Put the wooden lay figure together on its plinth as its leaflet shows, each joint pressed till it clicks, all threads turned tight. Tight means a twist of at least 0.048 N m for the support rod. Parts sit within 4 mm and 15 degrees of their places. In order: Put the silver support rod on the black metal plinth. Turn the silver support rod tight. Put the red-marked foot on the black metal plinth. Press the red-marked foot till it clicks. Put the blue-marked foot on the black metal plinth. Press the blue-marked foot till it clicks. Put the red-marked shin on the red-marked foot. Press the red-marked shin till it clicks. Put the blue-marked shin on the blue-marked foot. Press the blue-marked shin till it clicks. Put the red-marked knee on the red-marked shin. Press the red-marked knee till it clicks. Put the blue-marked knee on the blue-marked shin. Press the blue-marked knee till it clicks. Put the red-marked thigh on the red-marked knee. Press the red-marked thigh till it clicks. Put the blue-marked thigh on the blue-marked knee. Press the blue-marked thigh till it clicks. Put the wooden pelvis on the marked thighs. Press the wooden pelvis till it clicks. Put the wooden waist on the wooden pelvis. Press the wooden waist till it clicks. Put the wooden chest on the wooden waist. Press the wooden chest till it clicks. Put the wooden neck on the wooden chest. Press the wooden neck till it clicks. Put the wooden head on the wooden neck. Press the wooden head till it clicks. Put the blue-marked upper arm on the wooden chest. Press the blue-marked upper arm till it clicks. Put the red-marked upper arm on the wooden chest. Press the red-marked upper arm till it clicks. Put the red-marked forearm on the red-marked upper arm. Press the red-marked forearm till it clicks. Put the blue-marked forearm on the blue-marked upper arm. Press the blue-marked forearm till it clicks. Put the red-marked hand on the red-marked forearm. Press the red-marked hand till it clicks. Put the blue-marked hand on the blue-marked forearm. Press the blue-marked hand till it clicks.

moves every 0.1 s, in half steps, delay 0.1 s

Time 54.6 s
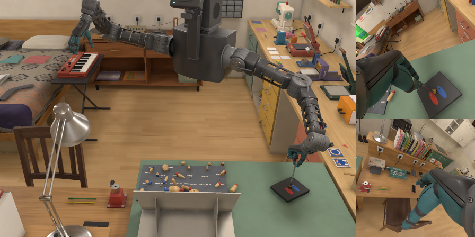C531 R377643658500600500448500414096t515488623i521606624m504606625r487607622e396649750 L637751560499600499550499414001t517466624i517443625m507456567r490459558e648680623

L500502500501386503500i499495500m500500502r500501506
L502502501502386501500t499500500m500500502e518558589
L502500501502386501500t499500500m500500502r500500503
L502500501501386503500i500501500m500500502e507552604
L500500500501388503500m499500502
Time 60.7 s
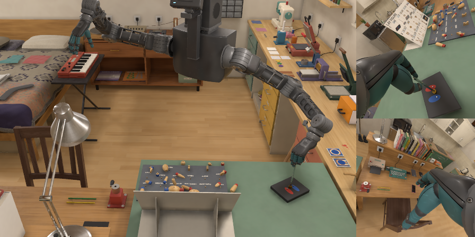C531 R377643658500600500448500414096t515488623i521606624m504606625r487607622e396649750 L638751560499600499571501571008t515469625i515437625m507455572r490460566e651699664

L497502501501390503500e442578564
L496502500499406502500m500501501
L496500498500446500500m500501501
hold
L498500499500498500500
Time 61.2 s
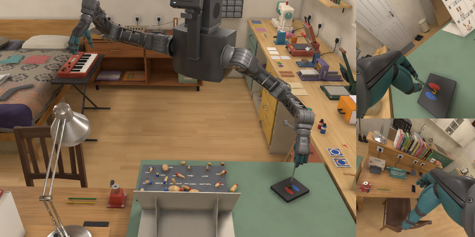C531 R377643658500600500448500414096t515488623i521606624m504606625r487607622e396649750 L637751560498600499516502599007t515469625i515437625m506456574r490460566e642711674

hold
Lt499496500i500504500
Lt500495500i501505500
Lt500495500i501505500
Lt500495500i501505500
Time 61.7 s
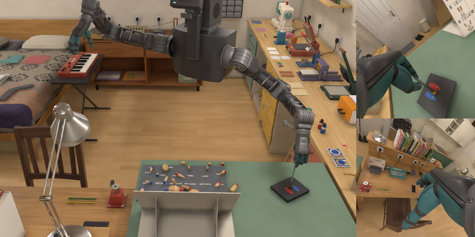C531 R377643658500600500448500414096t515488623i521606624m504606625r487607622e396649750 L637751560498600498516502599001t515465625i516441626m506457574r490460566e642711674

Lt500495500i500502500
Lt500495500i499500500
L500502500500504500500t500495500
L500502500501534498500t500497498i501506498r500500499
L500502500501574498500t500497498i501508498m500500497r500500497e524474468
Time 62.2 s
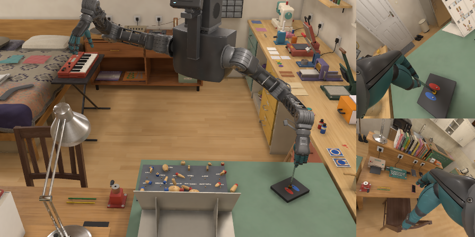C531 R377643658500600500448500414096t515488623i521606624m504606625r487607622e396649750 L637751560499600499524502597000t515461625i516441626m506457574r490460566e643710673

L501500498498602499500t500496498i501509498
L500498500497612501500t500495499i501510498m500500497r500500497
L499498502498616499500t500494499m500500497r500500497
L499500502499618497500m500500497
L499500502499618497500t501494498i502510497m500500497r500500497
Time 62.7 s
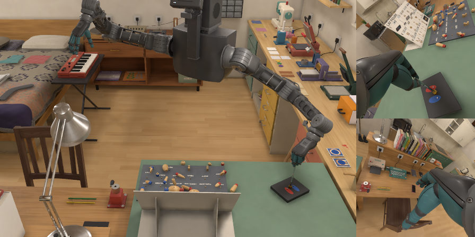C531 R377643658500600500448500414096t515488623i521606624m504606625r487607622e396649750 L637751560499600499593502537000t514461625i516443626m506456569r490460561e649701654

L500500500498618499500t502493498m500500497r500499498
L500500500498618499500
L500498500499618497500e494436401
L500498500499618497500i501508497m500499498r500499499e492422409
L500498500499618497500e489416419
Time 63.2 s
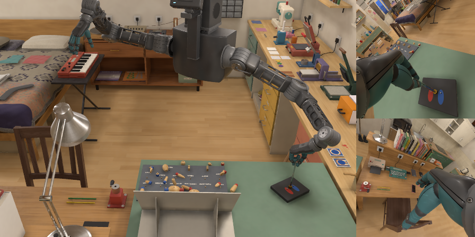C531 R377643658500600501448500414096t515488623i521606624m504606625r487607622e396650750 L637751560499600499579500439000t515462625i516444626m506456566r490458559e648686628

L500498500497616496500
L500498500497616496500
L500500500500588500500
L500498500500544500500
L500500500500512500500
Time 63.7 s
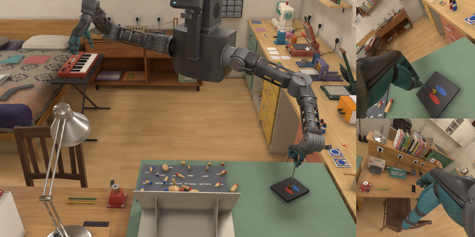C531 R377643658500600500448500414096t515488623i521606624m504606625r487607622e396650750 L637751560498600499511499401000t517462625i516445626m506455565r490458558e646675618

Lt498494498i500504499m500501501
Lm500501502r500500501
L498500499500496500500t499496498i500502499m500500501
L498500499500488500500t500499500i500501500m500499499r500500501
L497500501500470500500t500501500i500499500r500500499
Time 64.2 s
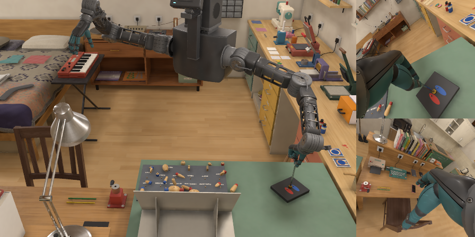C531 R377643658500600500448500414096t515488623i521606624m504606625r487607622e396650750 L637751560499600499514499401000t516462625i516444626m506455566r490458559e646676618

L500500500501436503500t500503500i500497500r500500499
L499502502501406503500t500506500i500495499
L500502500501390503500t499508499i499492499m500502504r500501503e519536549
L501502503502388501500t499505499m500500504r500501505
L502500501503386504500i499497500m500499504r500501505
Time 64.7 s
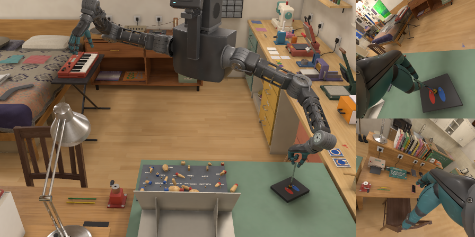C531 R377643658500600500448500414096t515488623i521606624m504606625r487607622e396650750 L637751560499600498579500438008t516470624i516437625m506456568r490459561e649683627

L502500501501386503500m500499504r500501504e518556594
L502500501501386503500m500500502r500501503
L502500501502388501500m500500502
L500502500501388503500m500500502
L498500499501388503500t500499500e496534605
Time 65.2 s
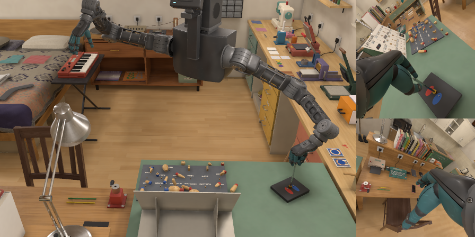C531 R377643658500600500448500414096t515488623i521606624m504606625r487607622e396650750 L638751560499600499595501532009t515470624i515436625m506455572r490460566e651697652

L500500500501386503500
L499500502501388503500m500501501e469550588
L497500501501392503500e446576571
L496502500499400502500m500501501
L497500496500432500500
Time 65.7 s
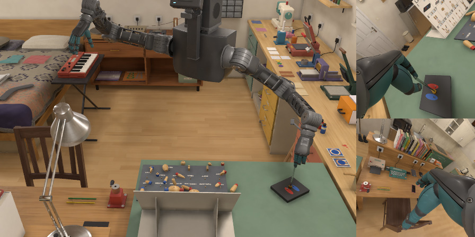C531 R377643658500600500448500414096t515488623i521606624m504606625r487607622e396650750 L638751561498600499529502596007t515469624i515437625m506456574r490460566e644709673

R500500500
L499500497500494500500
hold
hold
L498500499t500497500i501504500
hold
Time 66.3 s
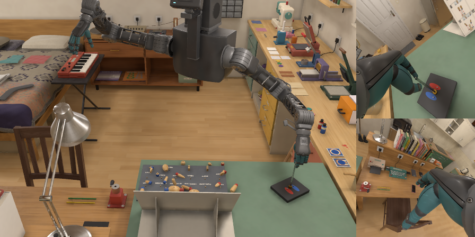C531 R377643658500600500448500414096t515488623i521606624m504606625r487607622e396650750 L638751560498600498516502599007t515469624i515437625m506457574r490460566e642710674

Lt500497500i500504500
Lt500497500i500504500
Lt500497500i500504500
Lt500497500i501504500
Lt500497500i500499500
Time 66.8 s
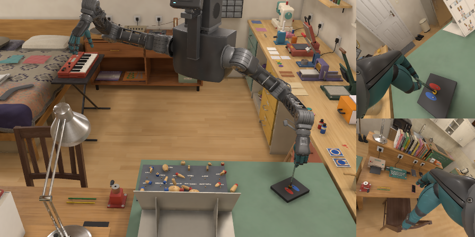C531 R377643658500600500448500414096t515488623i521606624m504606625r487607622e396650750 L637751560499600498516502599000t515464624i516442626m506457574r490460566e642710674

Lt500497500i500499500
Lt500497500
Lt499500500i500502500
Lt500497499i501505499m500500498r500500499
Lm500500497r500500497
L499500502500520500500t501496499i501505499m500500497
L499500502501558498500m500500497r500500497e520480476
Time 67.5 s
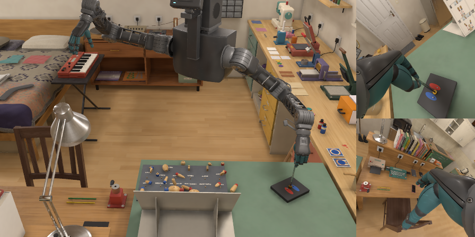C531 R377643658500600500448500414096t515488623i521606624m504606625r487607622e396650750 L637751560498600498520502598000t515462624i516442626m506456572r490460563e643710673

L500500500501592498500m500500497r500499498
L500500500498610499500t500498499i500506498
L500500500498616499500r500499499
L499500502498618499500t500497499i501507498m500500499
L499498502498618499500r500500499
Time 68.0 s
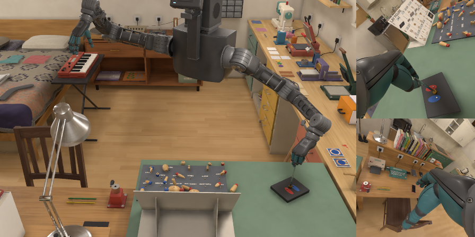C531 R377643658500600500448500414096t515488623i521606624m504606625r487607622e396650750 L637751560499600499590501544000t516461624i516442626m506456569r490459561e649702656

L500498500498618499500t500496499i501507498m500500498r500500498
L500498500499618497500t500495499i501508498r500499498
L501498498499618497500m500500498
L501498498499618497500t500494498r500499499e490430406
L499498497496616498500t500493498e491416411
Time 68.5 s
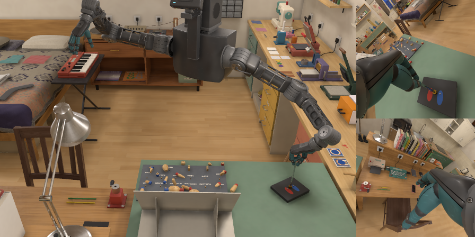C531 R377643658500600501448500414096t515488623i521606624m504606625r487607622e396650750 L637751560498600499584501446000t516462624i516444626m507456566r490458559e649688630

L499498497497616496500
L499500497497618496500
L498500499499604497500
L498500499500564500500
hold
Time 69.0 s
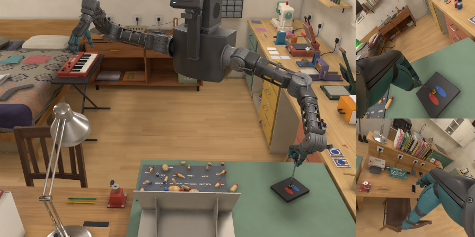C531 R377643658500600500448500414096t515488623i521606624m504606625r487607622e396650750 L638751560499600499513499401000t517460624i516446625m507456566r490458559e646675618

hold
L494502499498500499500t497495498m500499499
hold
hold
L496502500497490501500
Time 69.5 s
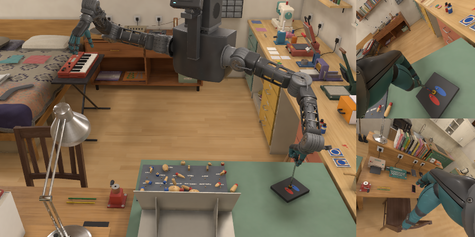C531 R377643658500600500448500414096t515488623i521606624m504606625r487607622e396650750 L638751560499600499511499401000t517460624i516447625m507455565r490458559e646675618

L496502498499472502500t499498499i500501499
L496502498499438502500t500501500i500499500
L494502499499408502500t501503500i500497500
L496502500501392503500t500505500i499496500e519534549
L496504500501386503500t499508500i498492500m500501503r500501502
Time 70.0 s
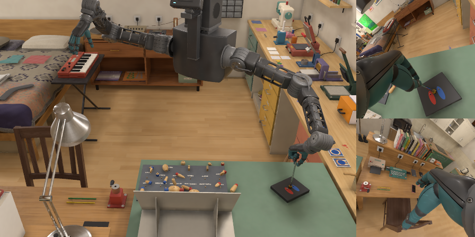C531 R377643658500600500448500414096t515488623i521606624m504606625r487607622e396650750 L637751560498600498563500423000t517463624i516443625m507455565r490458559e648680624

L500502500502386501500i498492500m500501505r500501505
L501502503502386501500t498504501m500499504r500501505e518558594
L502502501501386503500i500498500m500499504r500501505
L502502501501388503500m500500502
L502502501501388503500i500501500m500500502e501544607
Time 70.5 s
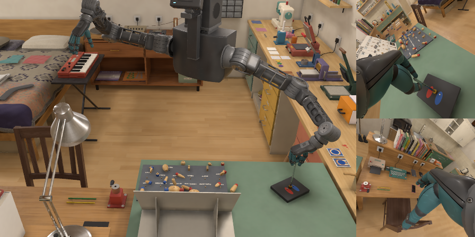C531 R377643658500600500448500414096t515488623i521606624m504606625r487607622e396650750 L638751560499600499599501511008t515469625i515436625m507455571r490459565e652694647

L500500500501388503500m499500502r500500501
L502500501501386503500
L497502501501388503500e471548591
L497502501501392503500m500501501e449570573
L496500500499396502500e446568553
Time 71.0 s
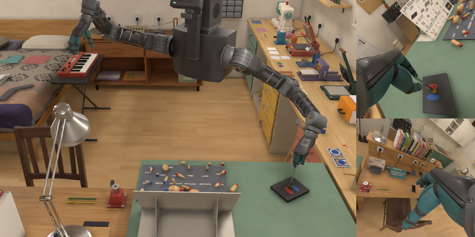C531 R377643658500600500448500414096t515488623i521606624m504606625r487607622e396649750 L638751560498600499547501588008t515469625i515437625m506456573r490459566e647705670

L498500499500428500500m500501501
L499500497500468500500
L499500497
L498500499500500500500
hold
Lt500494500i501505500
